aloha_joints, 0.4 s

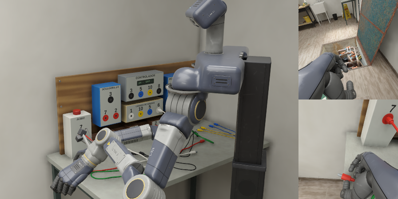R joints 9 35 -53 59 -15 -57 111, 646 -83 23, 40 33 -86, 63 -77 0, 13, tips 17 27 106, 17 67 107, 6 43 74, -10 40 66, -21 39 59. L joints 69 48 -101 113 3 -89 115, 486 272 141, 39 -16 -91, -43 -90 -2, 12, tips 17 -27 106, 17 -66 108, 7 -43 74, -10 -40 66, -21 -39 60. Torso joints 644. Base. Camera -121 1257 769, 28 -92 -26, -95 -30 1
[1.205, 0.839, -1.755, 1.970, 0.058, -1.553, 2.006, 0.13, 0.017, -0.027, 0.106, 0.017, -0.066, 0.108, 0.007, -0.043, 0.074, -0.010, -0.040, 0.066, -0.021, -0.039, 0.060, 0.149, 0.615, -0.917, 1.031, -0.257, -1.002, 1.941, 0.13, 0.017, 0.027, 0.106, 0.017, 0.067, 0.107, 0.006, 0.043, 0.074, -0.010, 0.040, 0.066, -0.021, 0.039, 0.059, 0.644, 0.000, 0.000, 0.000]

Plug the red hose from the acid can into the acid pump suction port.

[1.206, 0.839, -1.755, 1.971, 0.058, -1.553, 2.006, 0.13, 0.017, -0.027, 0.106, 0.017, -0.066, 0.108, 0.007, -0.043, 0.074, -0.010, -0.040, 0.066, -0.021, -0.039, 0.060, 0.097, 0.633, -0.905, 0.903, -0.284, -0.933, 2.017, 0.07, 0.017, 0.030, 0.106, 0.017, 0.061, 0.107, 0.006, 0.044, 0.075, -0.010, 0.040, 0.066, -0.021, 0.039, 0.059, 0.644, 0.000, 0.000, 0.000]
